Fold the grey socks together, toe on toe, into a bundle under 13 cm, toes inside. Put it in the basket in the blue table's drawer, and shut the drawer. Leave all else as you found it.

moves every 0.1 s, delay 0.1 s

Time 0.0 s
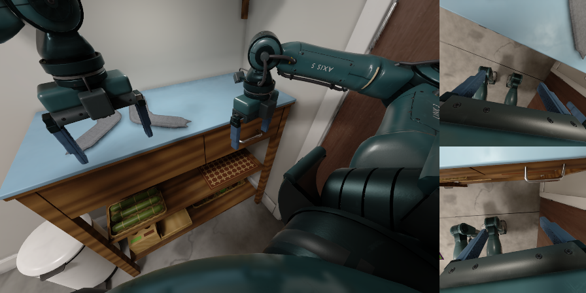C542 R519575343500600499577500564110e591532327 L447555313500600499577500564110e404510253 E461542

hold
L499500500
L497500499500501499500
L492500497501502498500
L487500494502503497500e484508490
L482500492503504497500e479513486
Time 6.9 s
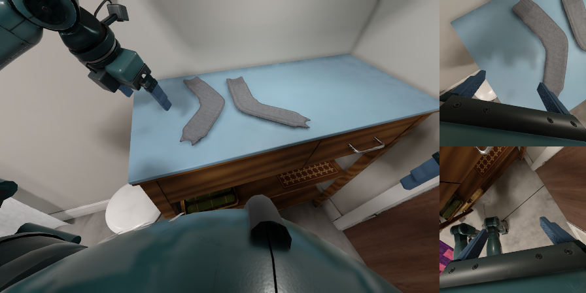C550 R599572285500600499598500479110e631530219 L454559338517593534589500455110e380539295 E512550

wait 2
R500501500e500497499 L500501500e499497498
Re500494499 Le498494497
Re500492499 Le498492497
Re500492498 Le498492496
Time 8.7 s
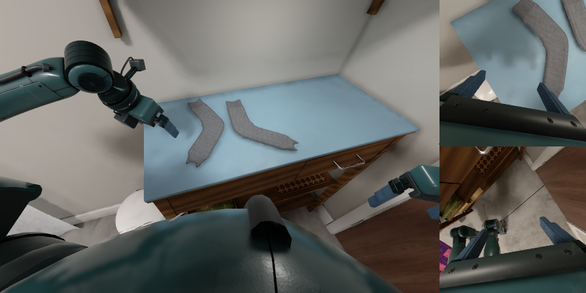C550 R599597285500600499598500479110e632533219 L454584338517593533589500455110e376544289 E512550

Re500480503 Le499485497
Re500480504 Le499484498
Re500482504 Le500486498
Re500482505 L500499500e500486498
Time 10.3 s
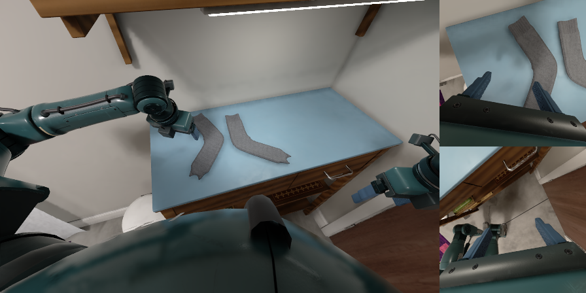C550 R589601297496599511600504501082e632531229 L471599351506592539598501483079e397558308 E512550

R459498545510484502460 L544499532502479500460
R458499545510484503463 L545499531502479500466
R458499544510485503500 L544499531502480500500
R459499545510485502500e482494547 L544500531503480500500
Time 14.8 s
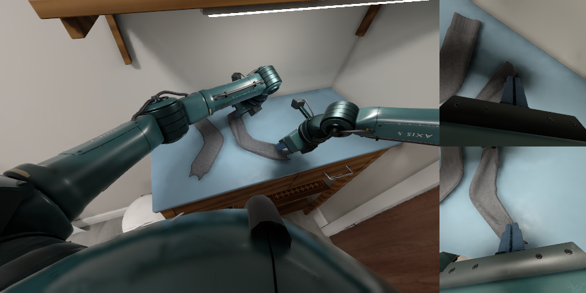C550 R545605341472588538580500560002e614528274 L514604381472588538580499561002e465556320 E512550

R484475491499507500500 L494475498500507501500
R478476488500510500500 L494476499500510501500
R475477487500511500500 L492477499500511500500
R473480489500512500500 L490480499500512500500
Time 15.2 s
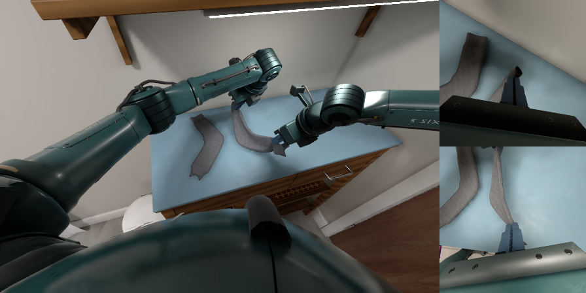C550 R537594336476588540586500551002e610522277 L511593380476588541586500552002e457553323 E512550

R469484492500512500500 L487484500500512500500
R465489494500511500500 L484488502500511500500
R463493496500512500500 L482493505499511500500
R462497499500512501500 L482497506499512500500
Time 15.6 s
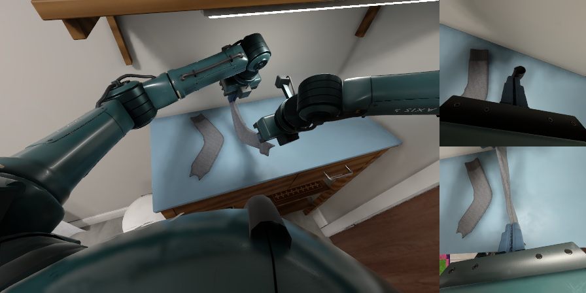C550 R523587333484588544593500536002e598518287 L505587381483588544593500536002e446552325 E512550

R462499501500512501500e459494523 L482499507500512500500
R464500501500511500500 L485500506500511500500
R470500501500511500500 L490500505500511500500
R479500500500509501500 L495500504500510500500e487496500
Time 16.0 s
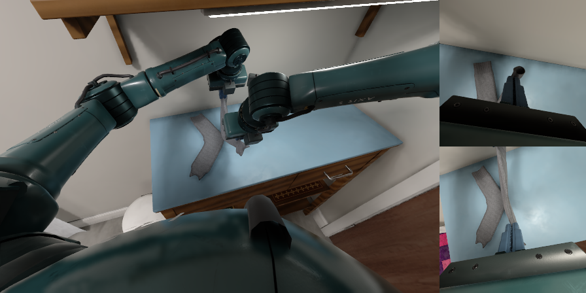C550 R507586333491588546598500519002e581516295 L498586383491588546598500519002e437553324 E512550

R491500500500505501500 Le493497500
R498500500 L500500500
hold
hold
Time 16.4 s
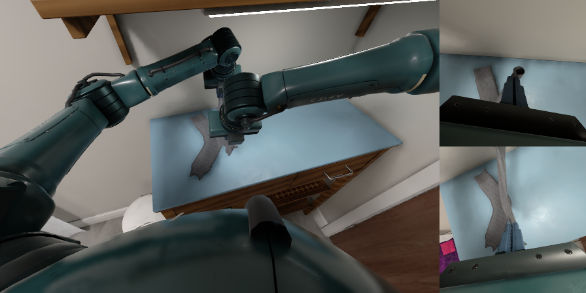C550 R503586333494588547599500512002e577516296 L497586384495588546599500512002e435552325 E512550

hold
hold
hold
hold
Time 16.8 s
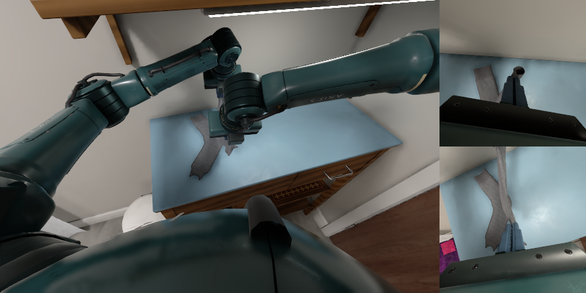C550 R503586333494588547599500512002e578516296 L497586384495588546599500512002e435552325 E512550

hold
hold
hold
hold
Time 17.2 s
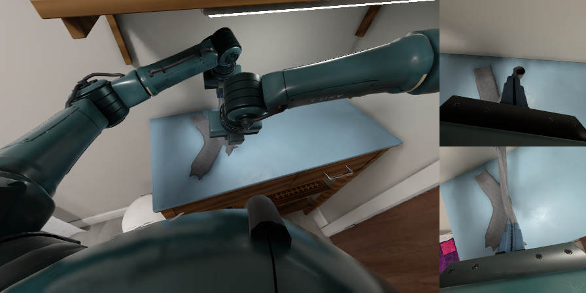C550 R503586333494588547599500512002e578516296 L497586384495588546599500512002e435552325 E512550

hold
hold
R502507501500499500500 L500506502500499500500
R501513502 L497513503
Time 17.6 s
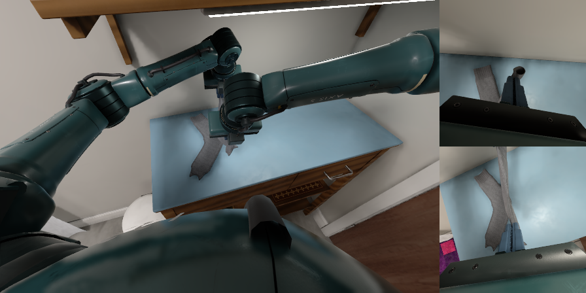C550 R504586333494588547599501512002e578516297 L497586384494588546599500513002e435553324 E512550

R489516500500499500500 L486517501500499500500
R476517497 L474517498
R470519496 L470519497
R471521496 L471521497
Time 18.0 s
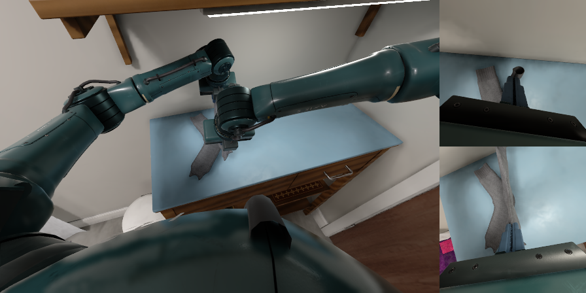C550 R497594333493588546599500514002e569521300 L490594384494588547599500514002e427557322 E512550

R474524496 L474524497
R475526496 L475526497
R478527497 L478527498e481508491
R482525497500500500528 L482526499500500500528e485506492
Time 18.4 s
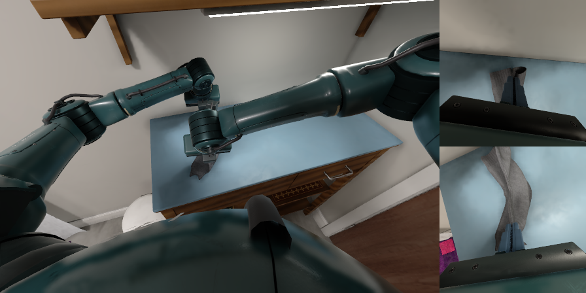C550 R486604331493588546599500514002e557529302 L478604383494588546599500514002e417562318 E512550

R490516498 L489517499
hold
R500501500
R500500500
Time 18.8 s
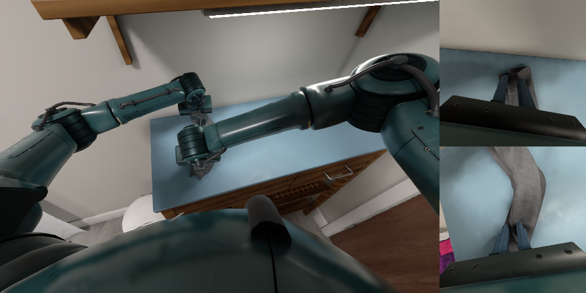C550 R482610330494588546599500514025e554532303 L474610382494588546599500514030e414563316 E512550

hold
R500496500 L500496500
R500480500 L500479500
R504464500 L500464498500502501538
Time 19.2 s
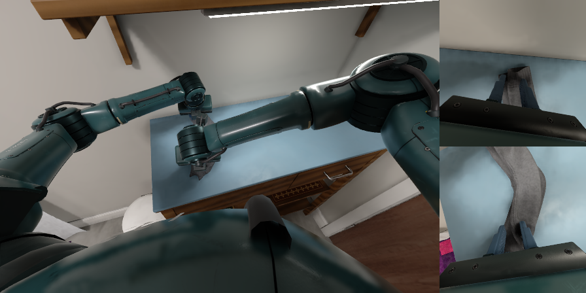C550 R482609330493588546599500514030e555530303 L474609382494588546599500514030e414562317 E512550

R521465498500499500500 L502472486499512504500
R541477496499498500500 L505488474497523507500
R554489496498498499500 L505497469496529508500
R559496496498499499500 L505498468496530508500
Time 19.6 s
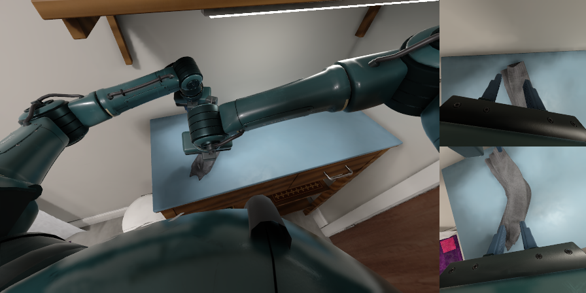C550 R494596329492589546599500516030e572521299 L476599375499589545599506490055e409558316 E512550

R560500496498499499500 L504500468495529508500e486492495
R561500495498499500500 L505501468495529508500
R561500495498499500500 L505502468496529507500
R561500496498499499500 L504504467496529507500
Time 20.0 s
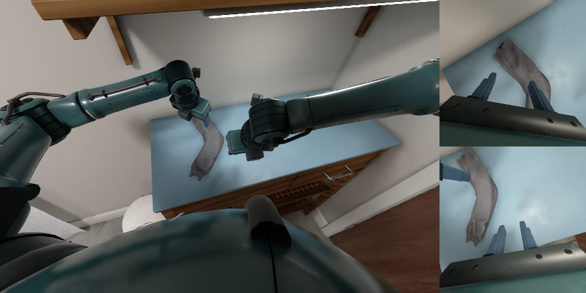C550 R520596327492590543598501517030e597520288 L478599361507592537584515447068e403556313 E512550

R561500496498499499500 L503504467496529508500
R561499496498499499500 L504504467496529508500
R560499495498499499500e538500453 L504503467496529508500
R560499495498498499500e534501450 L503504467495529508500
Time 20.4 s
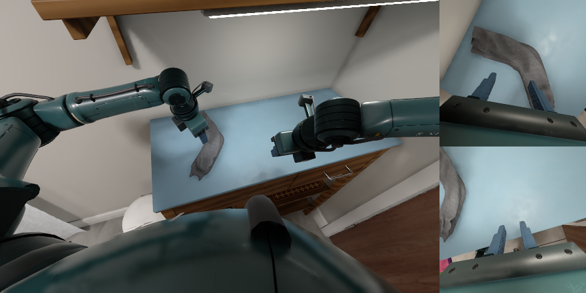C550 R547595325492591540598500519030e617520269 L479600346511595528550519416068e401555312 E512550

R561499496e530506449 L503504468495529508500
R560500496498499500500 L503504468496529508500
R548500497498499500500 L503504467496529508500
R534500497498499499500 L502504468496529508500
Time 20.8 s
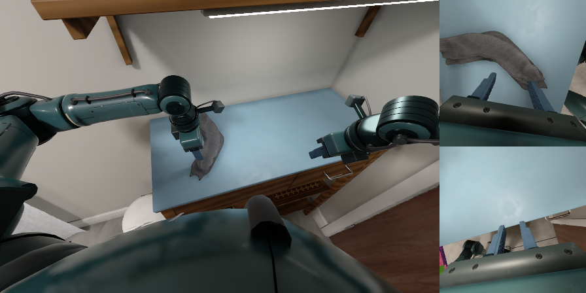C550 R573595323491592538598501521030e627524248 L481602332509598517507517402068e401554313 E512550

R518500498 L501504474496530508500e508494506
L500503482496527507500e507496505
L500501490497516504500e505498503
hold
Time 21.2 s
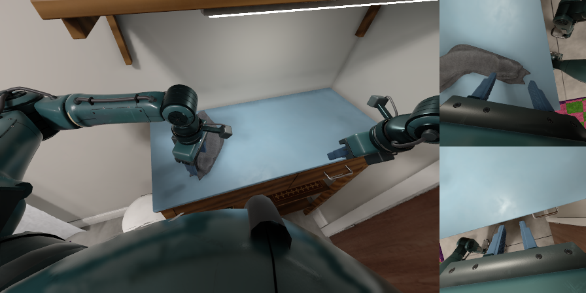C550 R580595323491593537597500522030e628525245 L481603322504600508465509407068e404552315 E512550

L500500500500501500500
hold
hold
hold
hold
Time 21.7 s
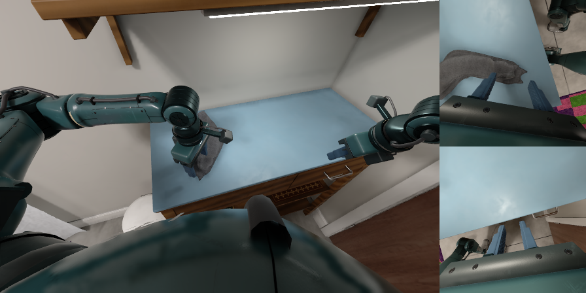C550 R579595323491593537597500522030e628525245 L481603321504600508463509408068e404552315 E512550

L500514501500500500508
L500526501
L500525501
L501517501500500500487
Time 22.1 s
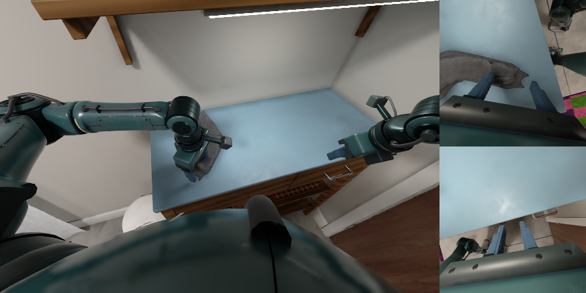C550 R579595323491593537597500522030e628525245 L481611322504600508463509407076e404556313 E512550

L501510503
L502505505500500500476
L503504509
L503504510502499499481
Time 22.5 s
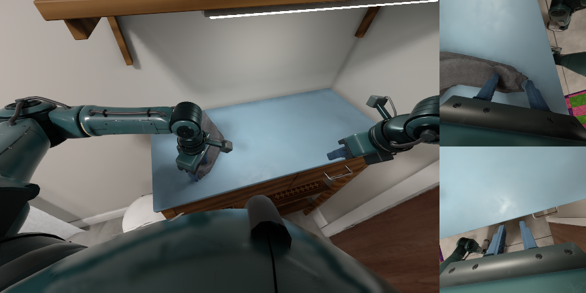C550 R579595323491593537597500522030e628525246 L481613322502600506463506407052e405557314 E512550

R500500501 L503504509
L503504508502500499482
L503504508
L502504506501500500483
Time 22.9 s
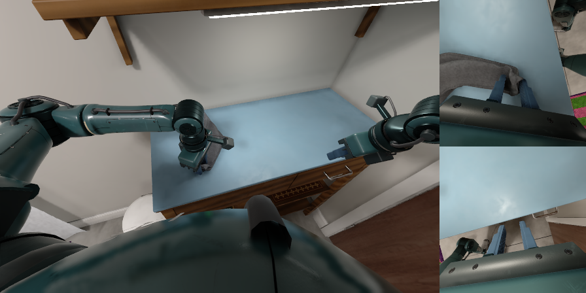C550 R579595323491593537597500522030e628525246 L483613325503600508463508407024e406557315 E512550

L502505505
L501505504499500500484
L501506504
L501506503
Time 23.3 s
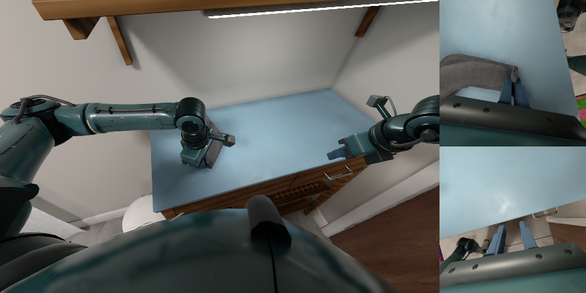C550 R579595323491593537597500522030e628525246 L484613328504600508463509407005e407557315 E512550

L500506502
hold
hold
L502486510500492500500
L503467520501484500500
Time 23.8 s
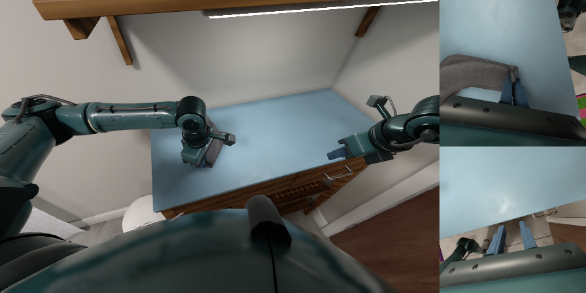C550 R579595323491593537597500522030e628525246 L484612328503600508465508407004e408556316 E512550

L504463527501482500500
L503469532501482500500
L502479538501481500500
L501488542502481500500
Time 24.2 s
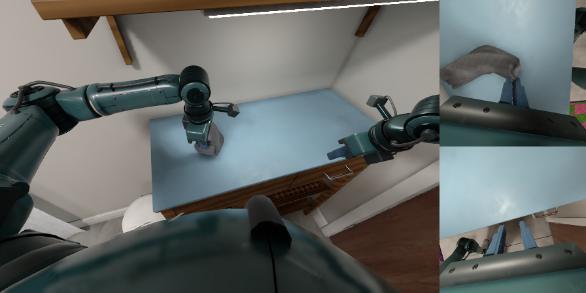C550 R579595323491593537597500522030e628525245 L485598341501600510491510401004e413550319 E512550

L500497544502482500500e513495506
L498505544502482499500e514496506
L496513541502481500500
L495519536502481500500
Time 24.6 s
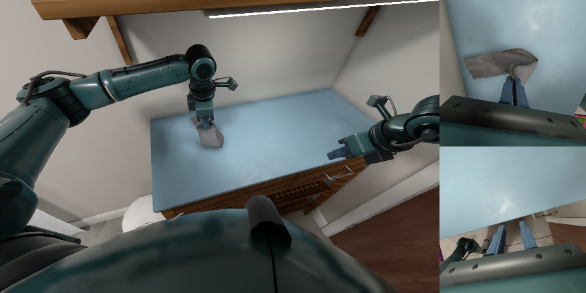C550 R579595323491593537597500522030e628525245 L484598360498599511519512402004e419549322 E512550

L496523530502482500500
L496524523501483500530
L498516513501489500500
hold
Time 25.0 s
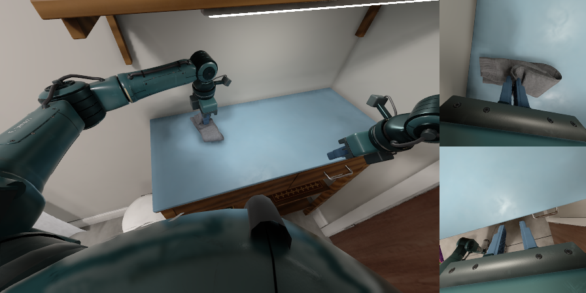C550 R579595323491593537597500522030e628525245 L483607372494599512543513411015e424553323 E512550

hold
hold
hold
L500497500
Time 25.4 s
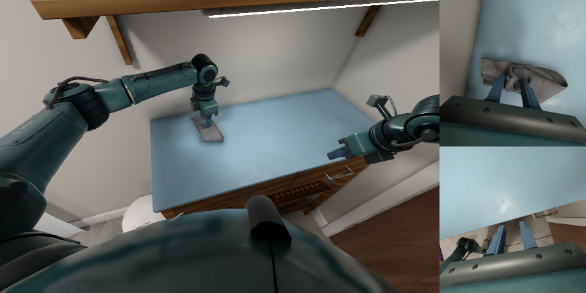C550 R579595323491593537597500522030e628525245 L483608372494599512544514411034e424553323 E512550

L500480500
L502464496500501500524
L511474476500503500500
L520494457501505501500
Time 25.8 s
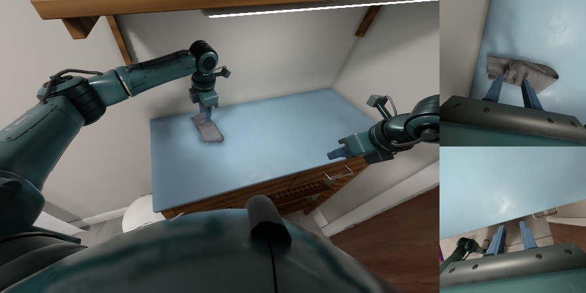C550 R579595323491593537597500522030e628525245 L485598368495599513542514411048e423549323 E512550

L520506457501506501500e499504499
L515509468500505500500
L507507483500503500500
hold
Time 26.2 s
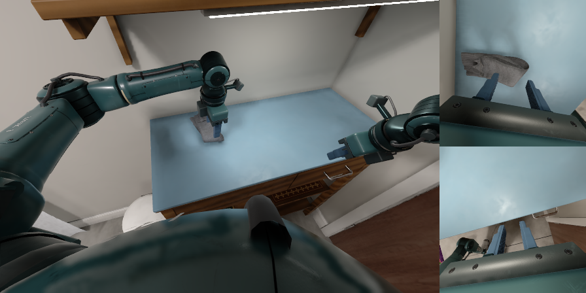C550 R579595323491593537597500522030e628525245 L491600354495599515536516408058e423551323 E512550

hold
hold
L500510501
L500520502
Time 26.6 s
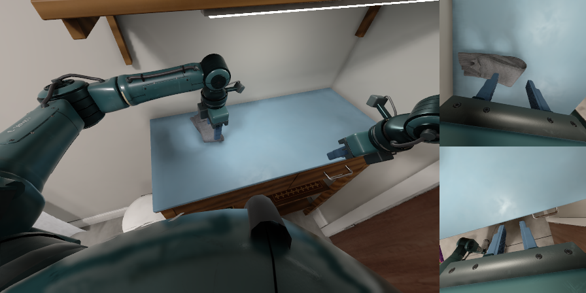C550 R579595323491593537597500522030e628525246 L491602354495599515536516408058e423552323 E512550

L500524503
L500523503
L500519502
L500514501500500500488
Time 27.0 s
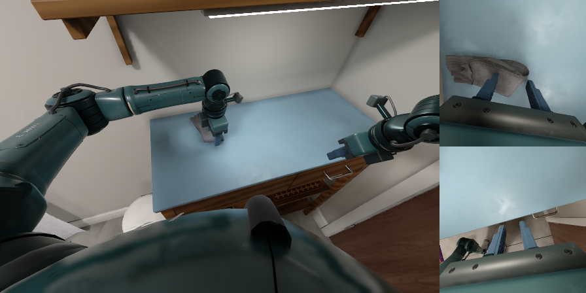C550 R579595323491593537597500522030e628525245 L491612355495599514536515408058e423556322 E512550

L500507503
L499505505500500500477
L497505508
L497505507501500500490
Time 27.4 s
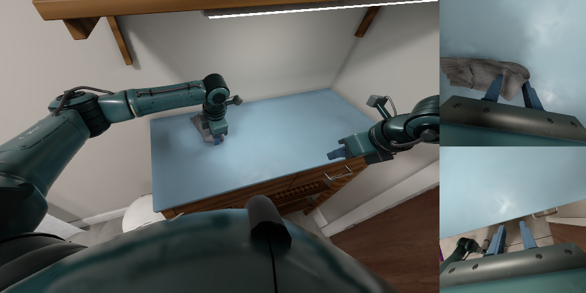C550 R579595323491593537597500522030e628525246 L491613357495599514536515408036e424557322 E512550

L497505505500500500490
L497505505500500500490
L498506505499500500490
L498506505499500501490
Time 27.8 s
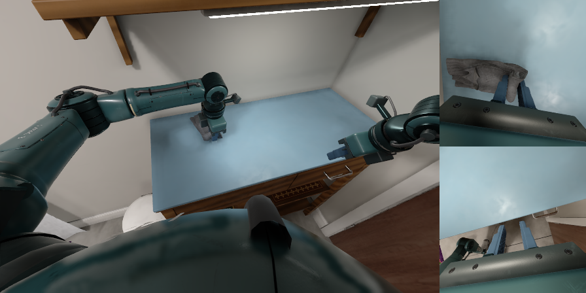C550 R579595323491593537597500522030e628525246 L490613359495599515536516408017e424557322 E512550

L497507505499500501492
L497508504499500500494
L497508503499500500495
hold
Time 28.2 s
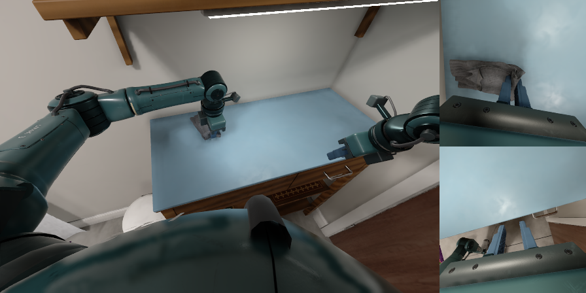C550 R579595323491593537597500522030e628525246 L490612361495599515536516408008e424556322 E512550

L498508502
hold
L499507500
L503501491
L508494481
L513493474
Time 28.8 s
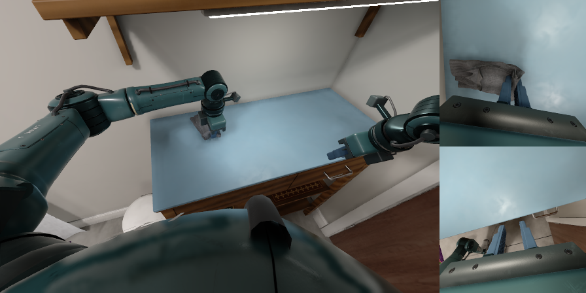C550 R579595323491593537597500522030e628525245 L491612358494599515536516408008e424556322 E512550

L514494472
L511497477e503499501
L507496485e504496502
L502487498496499498500
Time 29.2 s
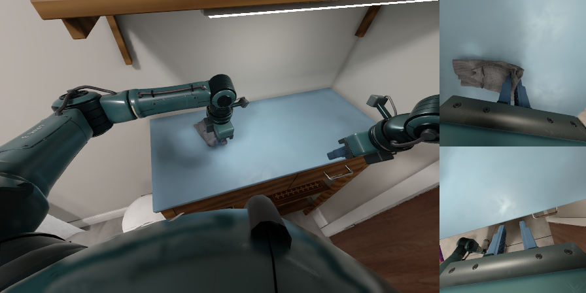C550 R579595323491593537597500522030e628525245 L496609347494599515536516408008e426556322 E512550

L496479511493498497500
L490479520492497497500
L487484524492497497500
L485491527492497496500
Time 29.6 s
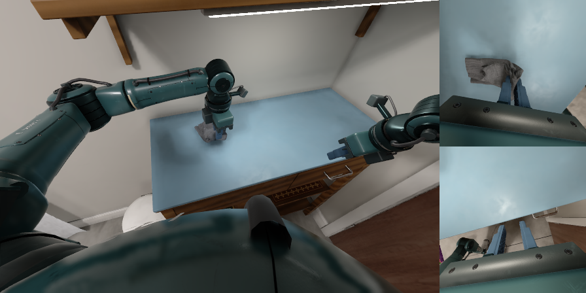C550 R579595323491593537597500522030e628525245 L493601353498600505539505408008e425552323 E512550

L483498529492497496500
L484506528492497497500
L485511525493497497500
L487516520493497496500
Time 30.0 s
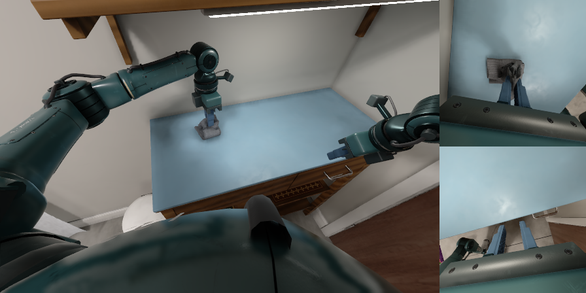C550 R579595323491593537597500522030e628525245 L487602365503600492543491410008e426552323 E512550

L490517516493498496526
L495512509496499498500
L499504503499499500500
hold
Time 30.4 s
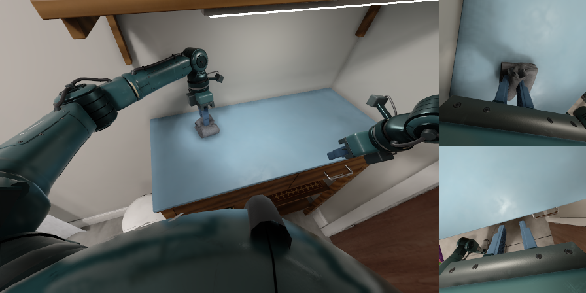C550 R579595323491593537597500522030e628525245 L483607370508598484545482412026e428554323 E512550

hold
hold
L500497499
L500480499
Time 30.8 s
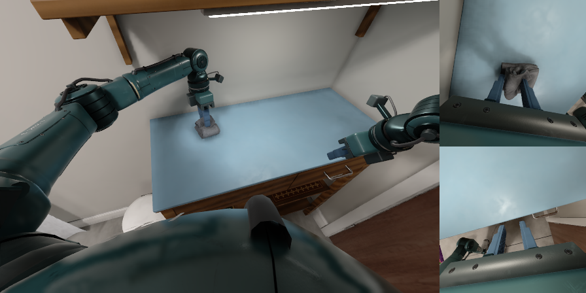C550 R579595323491593537597500522030e628525245 L483607370508598484545483413034e428554323 E512550

L500464500500498500540
L501470500502488501540
L501487499504476502540e489494499
L501497498504471502540
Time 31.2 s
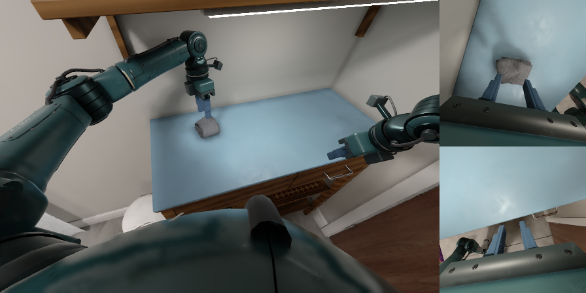C550 R579595323491593537597500522030e628525245 L483596370509599489561486422055e425549324 E512550

L502498497504471501540
L503499497504471502540
L502500497504470502537
L502502497504470502500
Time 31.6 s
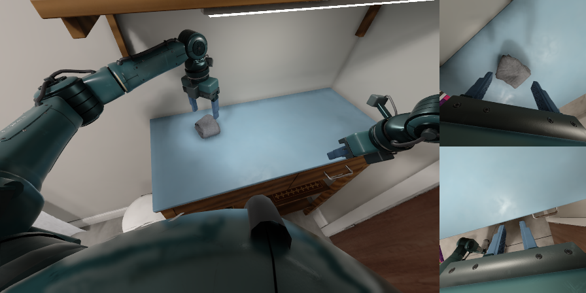C550 R579595323491593537597500522030e628525245 L484595369508600500589493456091e422550322 E512550

L502502497504470502500
L502502497504471502500
L501503497505471502500e500500500
L501503497505470502500
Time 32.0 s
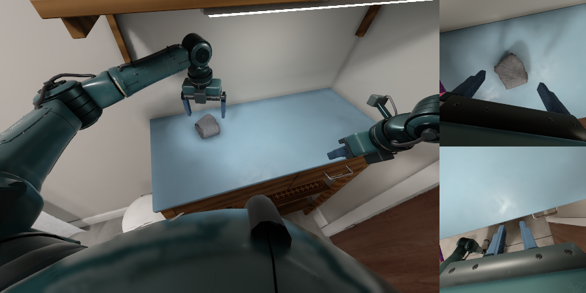C550 R579595323491593537597500522030e628525245 L485596367502600509600498498110e421551322 E512550

L500503497504470502500
L500504497504471502500
L500502499504473502500
L500501500502483501500
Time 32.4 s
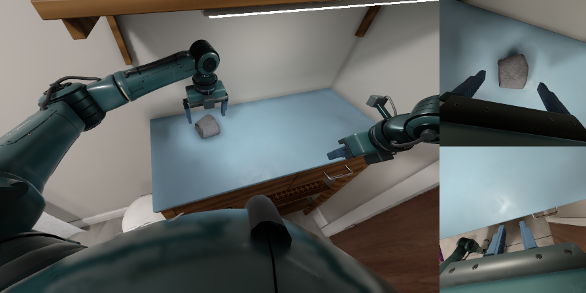C550 R579595323491593537597500522030e628525245 L485598366493599515591500541110e423553322 E512550

L500500500501494500500
hold
L499500500500500500500
hold
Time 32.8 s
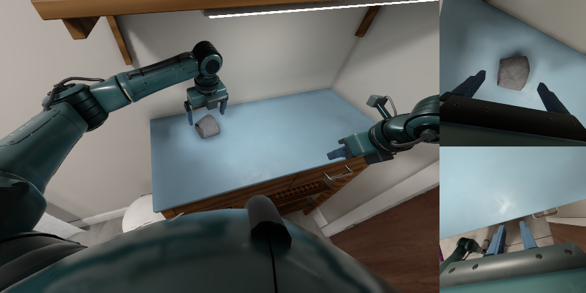C550 R579595323491593537597500522030e628525245 L485598366492598516589500546110e423553322 E512550

L500502500
L501512501
L501524502
L502529503
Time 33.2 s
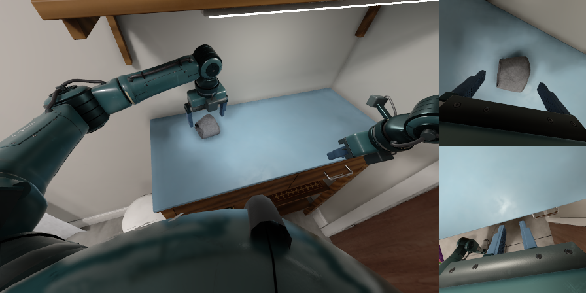C550 R579595323491593537597500522030e628525245 L485603367492598515589500546110e424555322 E512550

L502528503e503507499
L501523502e502506499
L500516502500500500460
L500508501500500500460
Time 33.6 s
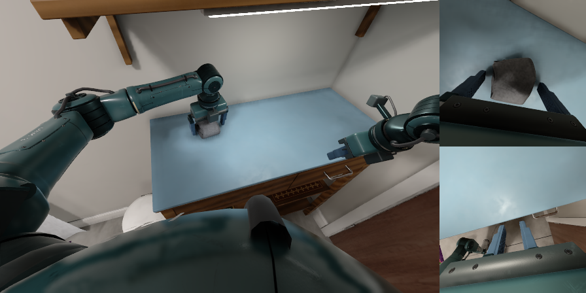C550 R579595323491593537597500522030e628525245 L486613368492599515589500546106e425559321 E512550

L500503500500500500460
L501502500500500500460
L502501500501500499460
L501501500501500499460
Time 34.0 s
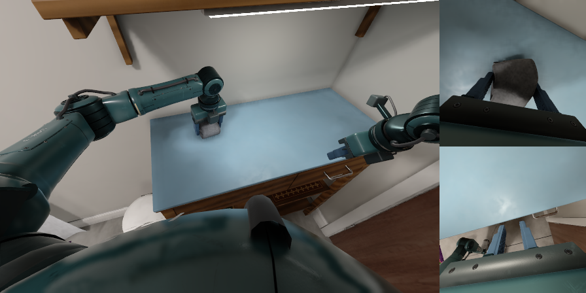C550 R579595323491593537597500522030e628525246 L485613368491598515589501546070e425559321 E512550

L501501501500500499490
L502501501500500499490
L502501501500500499490
L501501500500500499490
